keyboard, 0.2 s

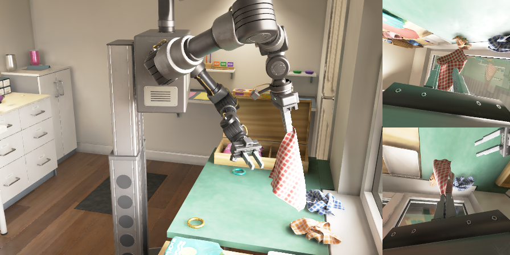R 317 379 1180, 25 97 4, -13 -1 99, 2. L 250 576 1329, 32 35 -88, 94 0 35, 30. Base. Camera 742, 0 31 95, 100 -1 0

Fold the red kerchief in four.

R> x2 L> r1 s4 q1 x8
